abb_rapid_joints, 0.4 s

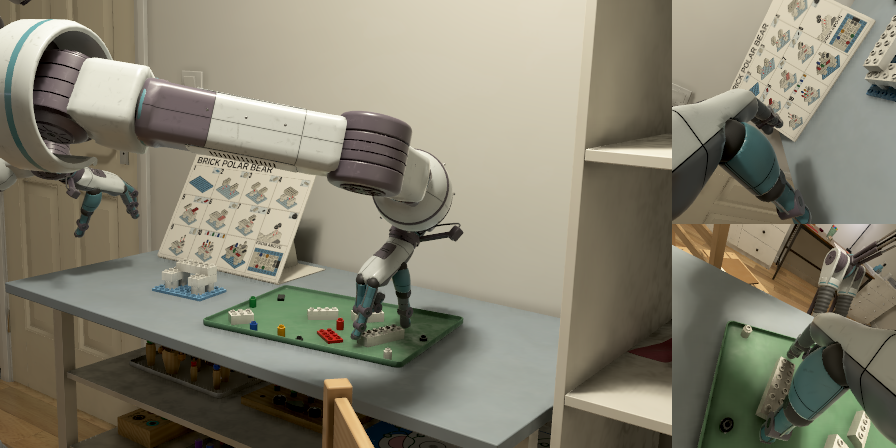R joints 85 77 -76 85 107 -100 -142, 505 -603 37, 0 0 -100, -85 52 0, 73, tips 21 -6 154, 21 120 156, 9 54 93. L joints 77 52 -67 129 13 -74 40, 679 148 142, 40 26 -88, -84 48 -24, 119, tips 22 14 152, 30 -130 154, 6 -130 154. Torso joints 429. Camera -1048 -1081 567, 92 34 -20, 35 -94 3
T_ROB_R: MoveAbsJ [84.7,76.7,-76.3,84.8,107.0,-100.2,-142.2], vmax, fine, tool0;
T_ROB_R: g_MoveTo 72.8;
T_ROB_R: Set_thumb [21.0,-6.0,153.7];
T_ROB_R: Set_index [21.0,120.1,155.5];
T_ROB_R: Set_middle [8.9,54.5,92.9];
T_ROB_L: MoveAbsJ [76.9,52.0,-66.6,129.5,12.9,-73.8,39.7], vmax, fine, tool0;
T_ROB_L: g_MoveTo 119.0;
T_ROB_L: Set_thumb [21.6,13.5,151.9];
T_ROB_L: Set_index [29.9,-129.7,153.6];
T_ROB_L: Set_middle [5.8,-130.2,154.5];
Set_torso [428.8];

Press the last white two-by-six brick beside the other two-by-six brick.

T_ROB_R: MoveAbsJ [84.2,76.3,-76.4,84.4,106.7,-99.5,-142.5], vmax, fine, tool0;
T_ROB_R: Set_thumb [20.9,-6.1,153.7];
T_ROB_R: Set_index [20.9,121.9,155.0];
T_ROB_R: Set_middle [8.9,54.5,92.3];
